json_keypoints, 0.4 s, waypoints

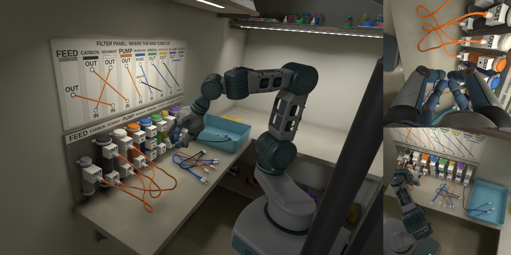R 464 160 1080, 42 14 -89, 82 -47 32, 13, tips 0 -17 156, 14 0 155, 0 15 155, -14 0 155. Base. Camera -102 664 1472, 64 -65 -40, -68 -72 8
{"arm": {"points": [413.6, 142.7, 1187.5, 450.9, 167.6, 1075.0, 478.0, 152.0, 1085.4], "thumb": [0.0, -17.2, 156.2], "index": [13.6, 0.0, 155.2], "middle": [0.0, 14.7, 155.5], "ring": [-14.3, 0.0, 155.5]}, "base": [0.0, 0.0, 0.000]}

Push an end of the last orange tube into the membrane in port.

{"arm": {"points": [460.8, 80.6, 1194.7, 475.1, 108.3, 1077.2, 491.3, 74.2, 1077.3], "thumb": [0.0, -17.8, 156.7], "index": [18.6, 0.0, 157.3], "middle": [0.0, 18.7, 157.5], "ring": [-18.2, 0.0, 157.3]}}
